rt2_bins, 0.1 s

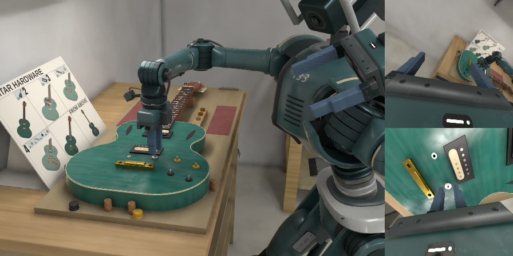R 466 -60 107, 0 0 -100, -35 -94 0, 23. L 180 348 411, 89 -7 -46, 5 -97 24, 110. Base. Camera 357 994 616, 1 -92 -39, -100 -1 1

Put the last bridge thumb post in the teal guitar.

0 125 117 134 129 128 137 168 128 128 128 128 128 128 0 128 128 128
